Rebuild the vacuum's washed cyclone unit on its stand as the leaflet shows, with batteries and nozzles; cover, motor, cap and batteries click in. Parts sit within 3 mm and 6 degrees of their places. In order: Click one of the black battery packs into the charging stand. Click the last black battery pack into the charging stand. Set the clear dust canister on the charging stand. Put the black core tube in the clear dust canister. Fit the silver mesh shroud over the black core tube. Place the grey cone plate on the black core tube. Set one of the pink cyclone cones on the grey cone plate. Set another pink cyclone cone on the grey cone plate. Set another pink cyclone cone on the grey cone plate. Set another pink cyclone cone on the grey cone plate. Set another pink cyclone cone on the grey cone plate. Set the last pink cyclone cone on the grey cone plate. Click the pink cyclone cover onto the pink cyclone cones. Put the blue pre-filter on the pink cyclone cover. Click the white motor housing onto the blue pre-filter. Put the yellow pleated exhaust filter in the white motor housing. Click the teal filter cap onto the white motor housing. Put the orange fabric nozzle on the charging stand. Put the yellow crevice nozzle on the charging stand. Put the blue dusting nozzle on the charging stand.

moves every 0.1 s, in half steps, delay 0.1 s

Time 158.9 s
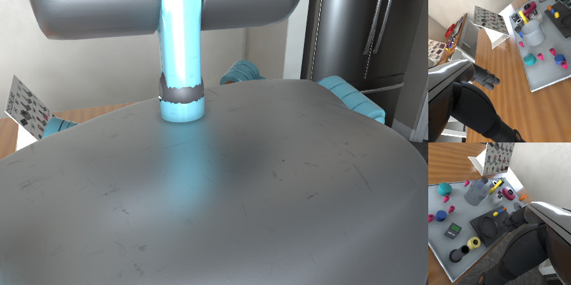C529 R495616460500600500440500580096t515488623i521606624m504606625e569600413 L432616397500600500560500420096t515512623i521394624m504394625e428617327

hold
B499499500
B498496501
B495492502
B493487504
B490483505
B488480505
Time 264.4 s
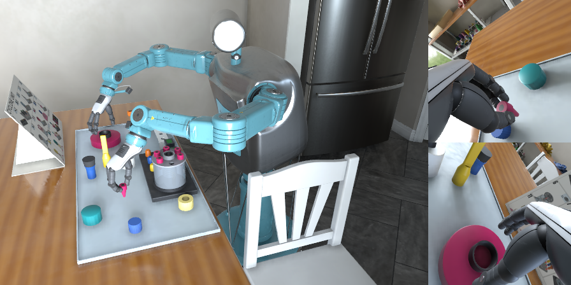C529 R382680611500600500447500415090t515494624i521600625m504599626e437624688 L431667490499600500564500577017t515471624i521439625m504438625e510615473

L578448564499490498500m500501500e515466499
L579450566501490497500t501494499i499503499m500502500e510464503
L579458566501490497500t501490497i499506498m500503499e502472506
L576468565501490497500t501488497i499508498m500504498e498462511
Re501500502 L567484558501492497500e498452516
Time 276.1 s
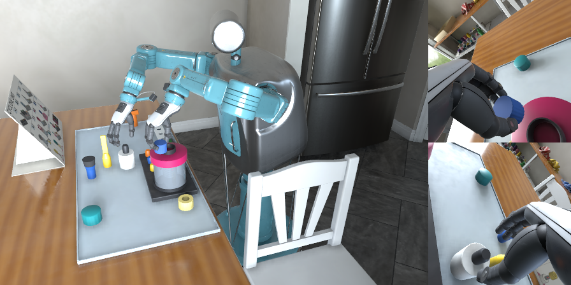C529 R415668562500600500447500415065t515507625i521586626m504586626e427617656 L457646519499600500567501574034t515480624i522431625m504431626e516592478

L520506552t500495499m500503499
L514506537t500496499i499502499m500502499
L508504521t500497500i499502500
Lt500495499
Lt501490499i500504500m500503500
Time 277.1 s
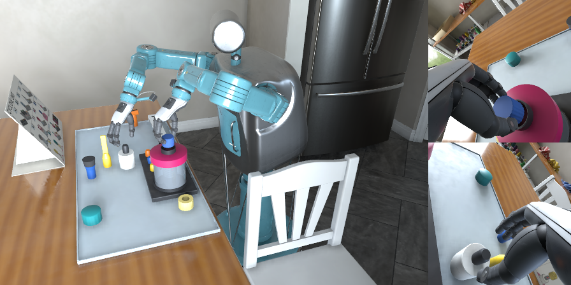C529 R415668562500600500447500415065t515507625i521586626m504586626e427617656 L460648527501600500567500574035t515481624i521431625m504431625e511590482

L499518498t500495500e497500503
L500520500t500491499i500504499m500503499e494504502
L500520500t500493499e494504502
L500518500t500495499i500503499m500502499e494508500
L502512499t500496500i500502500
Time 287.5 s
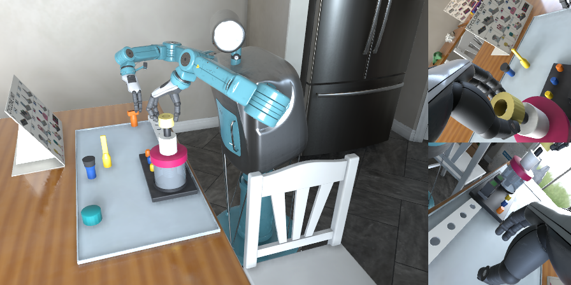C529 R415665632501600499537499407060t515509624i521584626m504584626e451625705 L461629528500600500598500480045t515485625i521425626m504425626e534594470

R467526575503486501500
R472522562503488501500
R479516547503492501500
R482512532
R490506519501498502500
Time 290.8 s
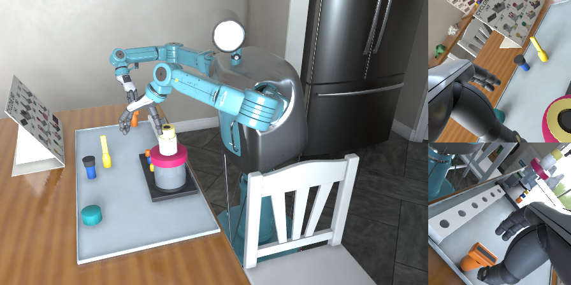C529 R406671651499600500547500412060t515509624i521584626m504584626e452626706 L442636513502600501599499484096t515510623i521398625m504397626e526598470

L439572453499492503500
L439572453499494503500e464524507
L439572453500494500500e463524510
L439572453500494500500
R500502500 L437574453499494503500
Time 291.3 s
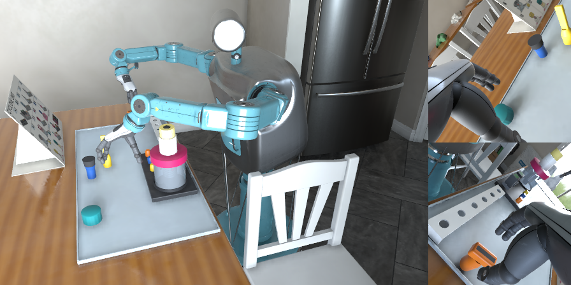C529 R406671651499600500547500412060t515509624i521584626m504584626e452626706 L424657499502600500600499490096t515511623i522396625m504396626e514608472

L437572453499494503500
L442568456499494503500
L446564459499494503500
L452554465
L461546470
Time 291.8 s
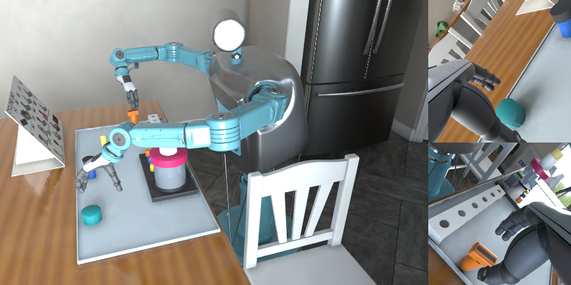C529 R406671651499600500547500412060t515509624i521584626m504584626e452626706 L410673488501600500600499495096t515511623i522396625m504396626e505617476

L470534477500498500500
L478526483
L488512492
hold
hold
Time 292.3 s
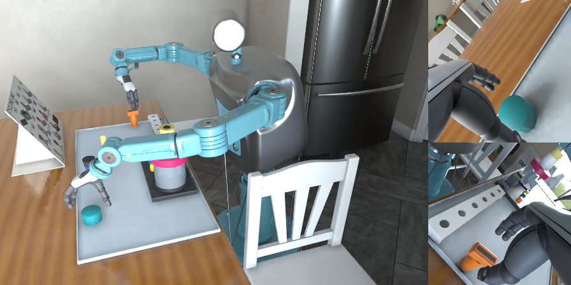C529 R406671651500600500547500412060t515509624i521584626m504584626e452626706 L403682483501600500600499496096t515511623i522396625m504396626e498624482

hold
L497520499t500491501i500508501m501504500
L497538499t500485501i500513501m501510500
L500540500t500485501i500513501m500511500e498514501
L500530500t500488500i500510500m500511500
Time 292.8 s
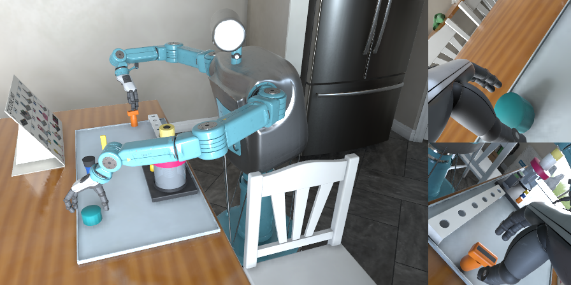C529 R406671651500600500547500412060t515509624i521584626m504584626e452626706 L403688483501600500600499496076t515498625i521408626m504405626e497626482

L500518500t500488500i500510500m500511500
L500512500t500494500i500509500m500512500
L500506500t500495500i500508500m500510500
Lt500497500i500499500m500505500
Lt500492499i499503499m500501499
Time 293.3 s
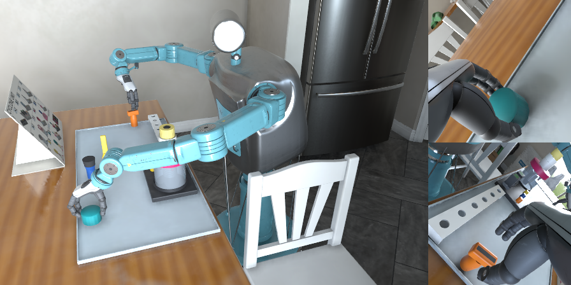C529 R406671651500600500547500412060t515509624i521584626m504584626e452626706 L403690482501600500600499496056t515489625i521418626m504419626e497628482

Lt502473495i499515497m500507498
Lt504458488i499528494m500513496
L500498500t504457487i499529494m500515497
L500482500t503461488i499528494m501516496
L500462500t502467492i499523496m501513498
L509440507t501475495i499518498m501510499
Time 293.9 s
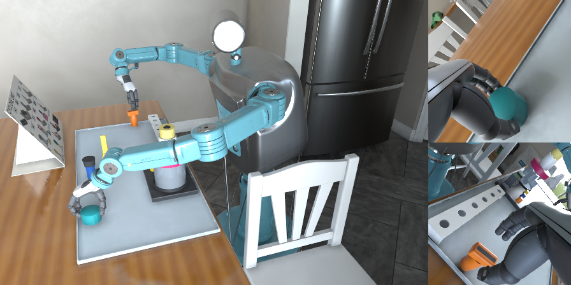C529 R406671651500600500547500412060t515509624i521584626m504584626e452626706 L403689483501600500600499496051t516485624i521419625m503419625e497627482

L522428517t500482497i499513499m501508499
L539420528t500487498i499510499m501506499e540442472
L552420540t500491499i500507499m501505499e551440470
L560422545t500493499i500506499m500504499e554442473
L561422547e552450478
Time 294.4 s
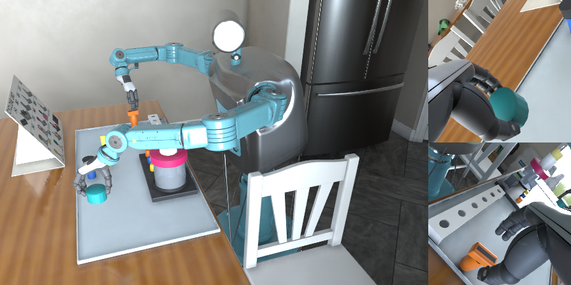C529 R406671651500600500547500412060t515509624i521584626m504584626e452626706 L410671488500600500600500497053t515487624i521419625m504419625e505615476

L562424549t501487499i499508500m500505500
L562424549t501480497i499511499m501507499
L564424548t502477497i499513499m501508499
L562422549
L561422547t501480497
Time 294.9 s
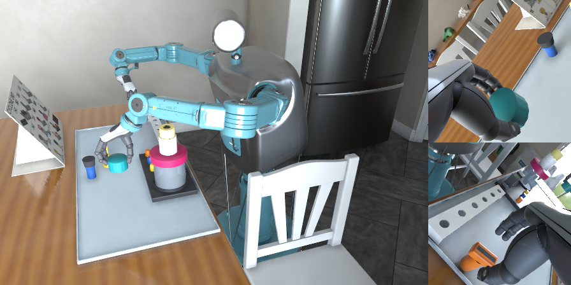C529 R406671651500600500547500412060t515509624i521584626m504584626e452626706 L428648502500600500600500497053t515487624i522419625m504419626e520602471

L561422547t501481497i499512498m500507498e537458501
L564424548t501483498i499511499
L564428550t501484498i499510499m500506499
L568448553t501485498
L568472555t501484498m501506499
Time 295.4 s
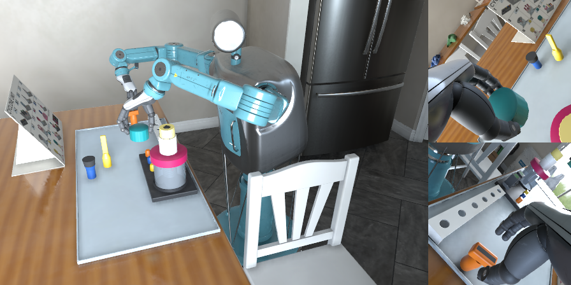C529 R406671651500600500547500412060t515509624i521584626m504584626e452626706 L443630514500600500600500497053t515487624i521419625m504419625e527594472

L564492550500500500500i499511499
L555504543e522488500
L543508533
L530506523
L516502513
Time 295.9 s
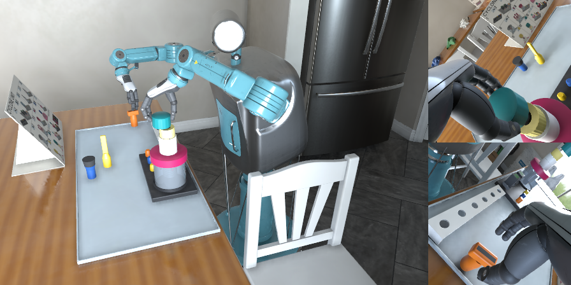C529 R406671651500600500547500412060t515509624i521584626m504584626e452626706 L459628526500600499600500497053t515487624i521419625m504419625e533591472

hold
L500500500
hold
hold
L502504499501500497500
L504508500
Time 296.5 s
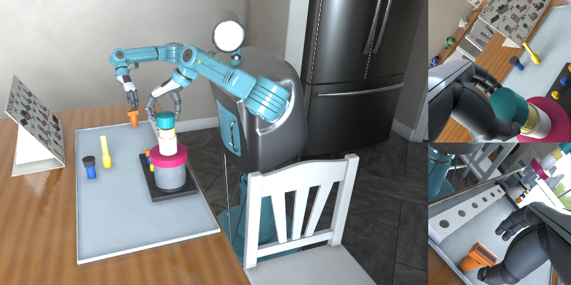C529 R406671651500600500547500412060t515509624i521584626m504584626e452626706 L461628527500600500600500496053t515487624i521419625m504419625e533591472

L503514501
L501520502
L500534500
L502544499
L502536499
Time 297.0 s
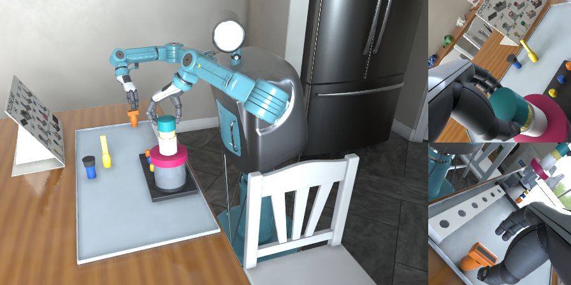C529 R406671651500600500547500412060t515509624i521584626m504584626e452626706 L461634528501600500600499497053t515487624i521419625m504419625e533594471

L500522500
L500514500
L500514500
L500518500t500483498
L499522498e500500500
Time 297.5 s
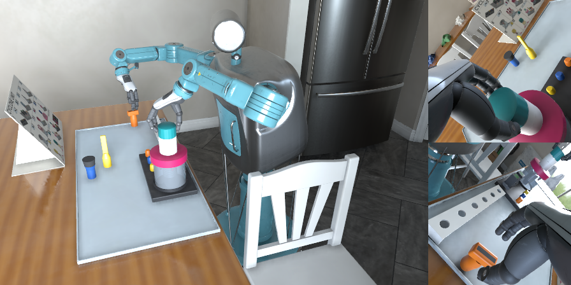C529 R406671651499600500547500412060t515509624i521584626m504584626e452626706 L461639528500600500600500496053t515487624i521419625m504419625e532595470

Lt500481497
Lt501481497i500511499m501507499
L501506497
L502498499t501480497i499512499
L500496500t501479497
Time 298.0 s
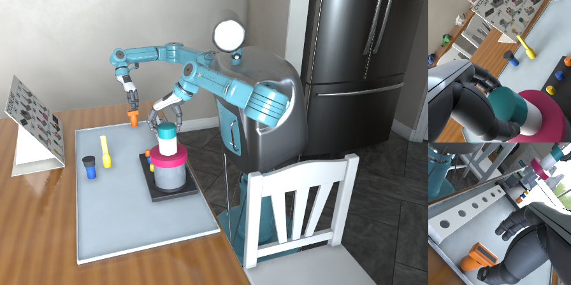C529 R406671651500600500547500412060t515509624i521584626m504584626e452626706 L461639528501600500600499497053t515487624i522419625m504419625e533594470

L500494500
Lt501480497
hold
Lt501482498
Li499511499m500507499
R500504500t500505500i500498500m500497500 Lt500487498i499508499m500505499
R500520500t500510500i500492500m500491500 L500498500t500495500i500503500m500502500
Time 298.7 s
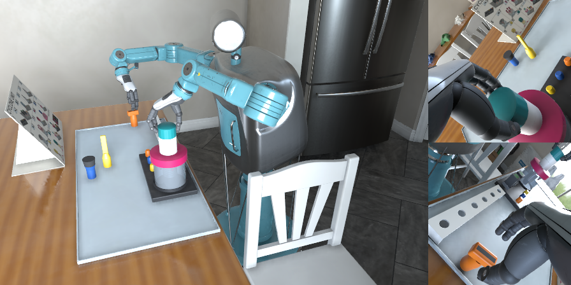C529 R406671651499600500547500412059t515510624i521584626m504584626e452626706 L461639528501600500600499496053t515487624i521419626m504419625e533594470

R500536500t500513500i500488500m500488500 L500502500t500501500i500499500m500499500
R500540500t500512500i500488500m500487500 Lt500501500i500499500m500498500
R499532498t500510500i500487500m500487500 Lt500501500i500498500m500498500
R501522497t500509500i500488500m500488500 Lt500502500i500497500m500497500
R500514500t500509500i500494500m500494500 L500496500t500506500i500494500m500495500
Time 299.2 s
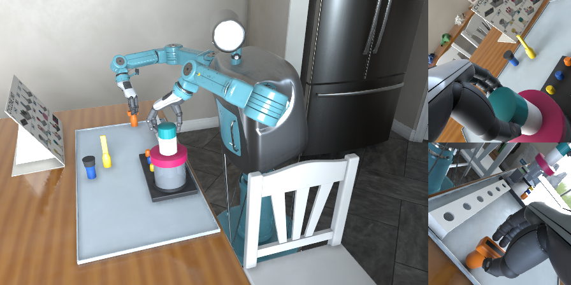C529 R406679651500600500547500412028t515525624i521568626m504567626e452628706 L461639528501600500600499497057t515489625i522417626m504417625e533594470

Rt500499500m500498499 L500484500t500509500i500491500m500492500
Rt501511497i500490497m501494498 L501472497t500507500i500494500
Rt503527489i499479492m501488495 L504460483
Rt505541479i499471486m501484493 L508456465500498500500
Ri498474487m500486493 L514474437500496500500i499500500
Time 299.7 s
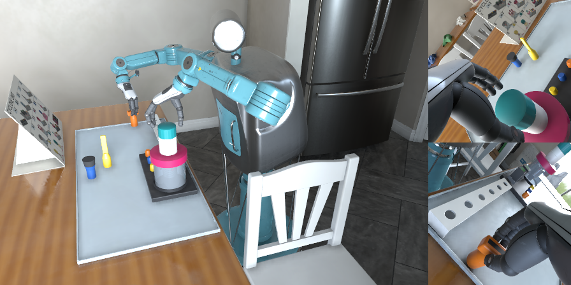C529 R406680651500600500547500412017t515530624i521561625m504561625e452628706 L462632525501600500600499497074t515497625i522409626m504409625e534593470

R502496499t505538481i499473487m500485493 L521500415500494500500
R502482499t504535484i499475489m500486494 L525520405500494500500
R500466496t503531487i498478491m501487495e497488499 L524530405498494501500
R507454478500508500500t502526490i499481493m501490496e501482502 L524534407498492501500
R514450458500516500500t502521493i498485495m501492497 L522536408500492500500
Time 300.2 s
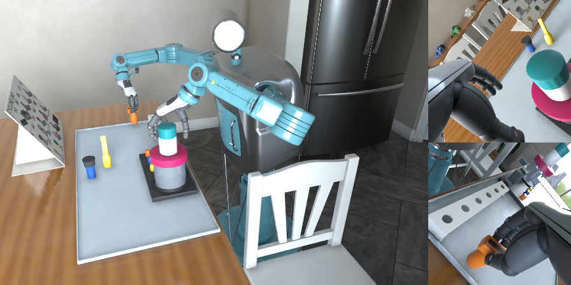C529 R407675650499600500546500411016t516531624i521561625m504561625e452627706 L467635503500600500600500502074t515498625i521409626m504409625e549604465

R521462443500526500500t501516495i500488496m500493498 L522534412500492500500
R524480433499534498500t501512496i499491497m500495498 L520532419
R522492436499538498500t501510497i500492497 L516528430497496499500
R522496440500538500500m500496498 L514524441497496499500
R520498445498538501500t501515496i500490497m500495498 L511518457
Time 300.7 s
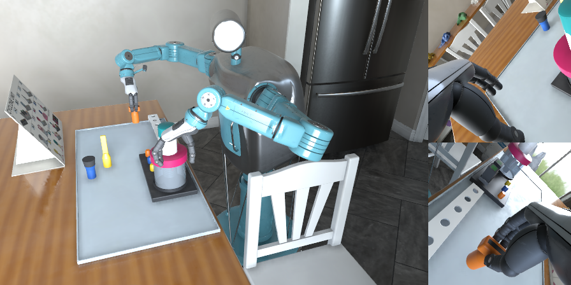C529 R413669633500600501517501401018t515528624i521561625m504561625e453625707 L473644480501600500600499508074t515498625i521409626m504409625e564617465

R519498448498538501500t502523493i499486495m500493497 L507512469500498500500
R517498449500536500500t502526491i499484494m501491497 L504506483
R517496449500536500500
R518496452498538501500t502524492 L500500500
R519498454498538501500t502522492i499485494m500492496
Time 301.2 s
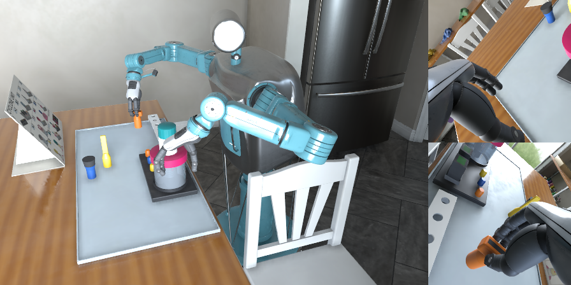C529 R417668619499600501483501402017t515529624i522560625m505561626e452625706 L474645476501600500600499508074t515498625i521409626m504409625e566619465

R518498452499538498500t502521493i499486495e480492482
R516498453499538498500t502519494i499488496m500493497e476490477
R516496453498538501500t501518494m500494497
R517498455498538501500i498489496
R516498453500538500500t501517495
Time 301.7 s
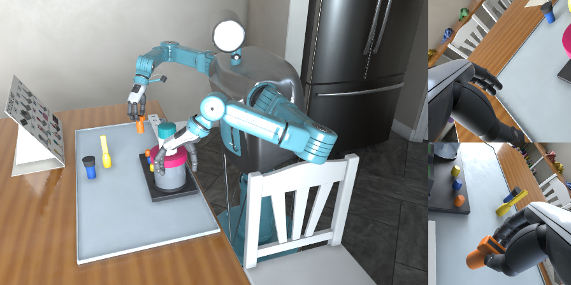C529 R422667608500600501453500412017t515529624i522561625m504561625e447623701 L474645476501600500600499508074t515498625i521409626m504409625e566619465

R516496451500538500500
R517496450500538500500t502520493i500487495m500493497
R517498450498538501500
R519498448498538501500t502521493i500486495e457490422
R520498445500538500500t502523492m501492497e458484409
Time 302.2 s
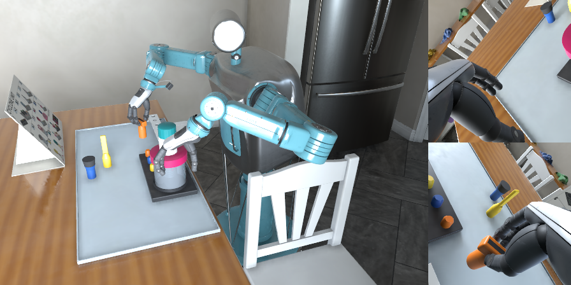C529 R426667595500600500426500433017t515529624i522561625m504561625e437623687 L474645476501600500600499509074t515498625i521409626m504409625e566619465

R521498443500538500500i499485494
R522500440500536500500
R523502438500534500500
R521504438500530500500i498486495
R517504450500522500500
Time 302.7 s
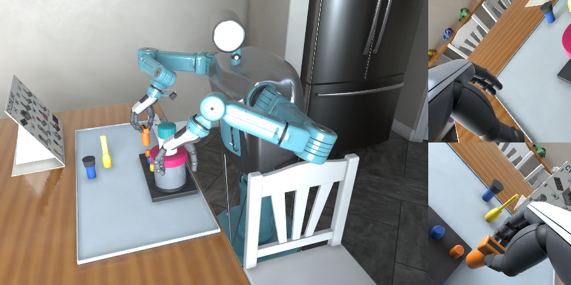C529 R432667578500600500407500463017t515529624i522560625m504561625e427620655 L474645476501600500600499509074t515498625i521409626m504409625e566619465

R514504465500514500500t502522493
R508502482
hold
Rt502520493i500486495m500493497
R500500500i500487495
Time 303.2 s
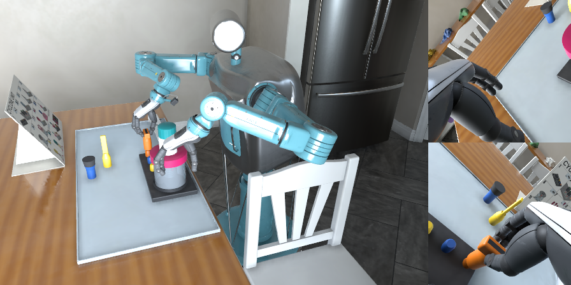C529 R434667573500600500405500469017t515529624i521561625m504561625e427621647 L474645476501600500600499508074t515498625i521409626m504409625e566619465

Rt502519494
R499502498501500502500
R497504499503498501500t502520493
R497512499
R498520501
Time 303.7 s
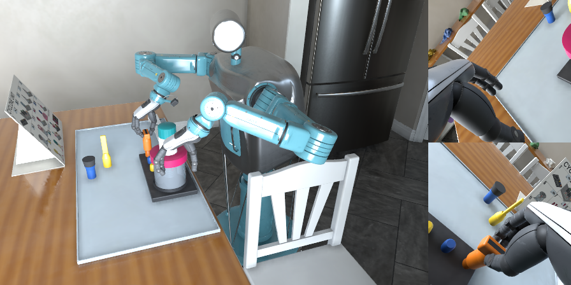C529 R434669573500600502405500468017t515529624i521561625m504561625e427621647 L474645476501600500600499508074t515498625i521409626m504409625e566619465

R500530500t502522493i499486495e500510500
R500536500t502523492
R500528500i499485494m501492497
R500518500
Rt502522493i499486495
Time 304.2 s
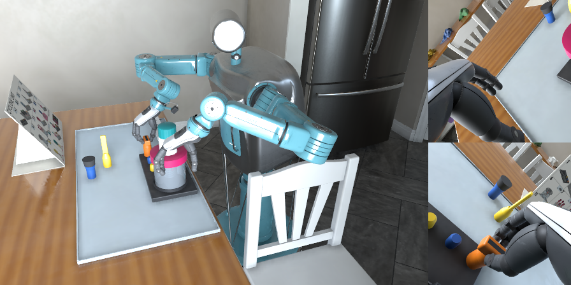C529 R434675573500600502405500468017t515529624i521561625m504561625e427624647 L474645476501600500600499508074t515498625i521409626m504409625e566619465

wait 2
Rt502517495i499489496m500494498
R500500500t500506499i500496499m500498499
Rt500499500i500501500m500501500
R500496500t500499500
R500486500t500499500i500502500m500502500
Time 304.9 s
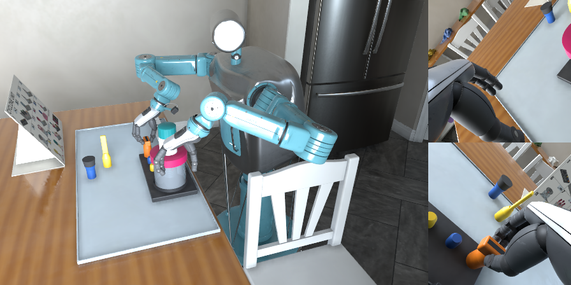C529 R434676573500600502405500468020t515528624i521562626m505562626e427625647 L474645476501600500600499508074t515498625i521409626m504409625e566619465

R497472499t500498500i500502500m500502500
R488456496498504501500t500495500i500507500m500507500
R472444494494508500500t500490500i500512500m500512500
R453446488488516496500t500486500i500516500m500516500
R437454486483522496500t500483500i500518500m500518500e501484513
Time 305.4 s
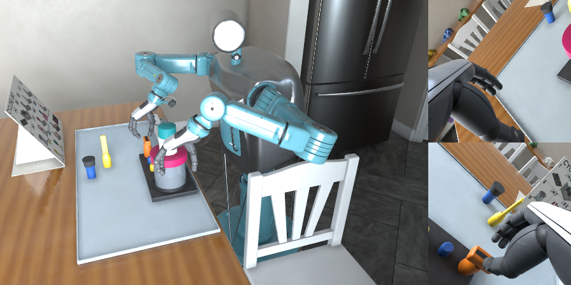C529 R431667572499600500405499470031t515523624i521569626m505569626e427621648 L474645476501600500600499508074t515498625i521409626m504409625e566619465

R434464485479526495500t500482500i500518500m500518500e500490511
R439472485478528498500t500481500i500518500m500518500e499496509
R444480487478528498500t500486500i500514500m500514500
R444486489478528500500
R444494487479528502500
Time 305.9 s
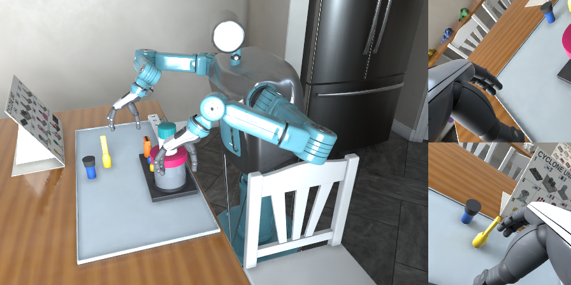C529 R413657567501598480400500496088t515495625i521598626m504597626e427619650 L474645476501600500600499508074t515498625i521409626m504409625e566619465

R443500486479526502500
R446504487481524501500
R448504488484520502500
R457502489488516502500
R469502491493510503500
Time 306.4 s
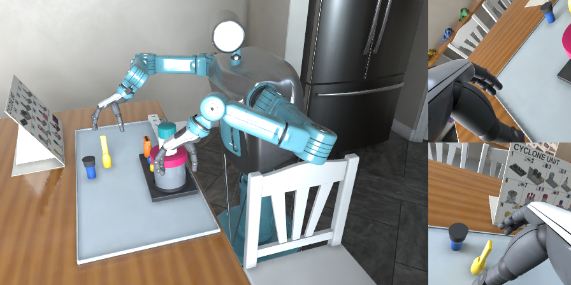C529 R400657563495594465401501516091t515494625i521599626m504599626e427623649 L474645476501600500600499508074t515498625i521409626m504409625e566619465

R483500496
hold
R498500501
hold
R500506500t500502500i500498500m500499500
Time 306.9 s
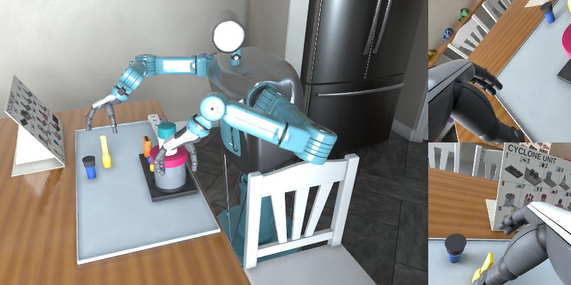C529 R395657562492592462402500520091t515494625i521599626m504599626e427624648 L474645476501600500600499508074t515498625i521409626m504409625e566619465

R500534500t500507500i500493500m500493500e501510502
R500564500t500511500i500489500m500489500e501526504
R500578500t500510500i500490500m500489500e501538504
R500578500498500501500t500510499i500490499m500489499e501540504
R500572500t500509500i500490500m500488500e503536503
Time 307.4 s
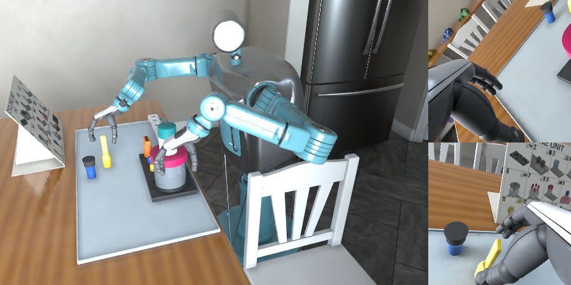C529 R395673562492592462402500520066t515506625i521586626m505587626e427631648 L474645476501600500600499508074t515498625i521409626m504409625e566619465

R501564502t500510500i500489500m500488500e504532500
R500556500t500511500i500488500m500488500e504528499 L500500500
R500550500t500510500i500488500m500487500e504524499
R500540500t500510500i500494500m500494500
R501530502t500509500i500494500m500494500
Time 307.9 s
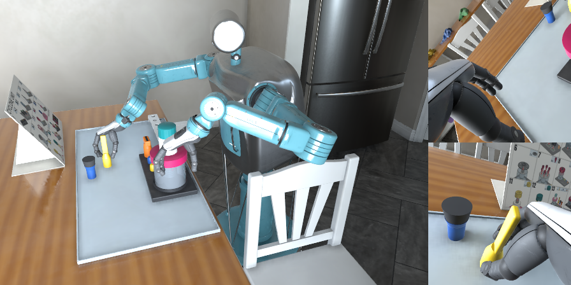C529 R395686562492592462402500520036t515519625i521571626m505570626e428637648 L474645476501600500600499508074t515498625i521409626m504409625e566619465

R500518500t500504499i500495499m500497499
R500506500t502518495i499485496m500491497
Rt503530489i499478492m500487495
Rt503532488i499478492
Rt503530489
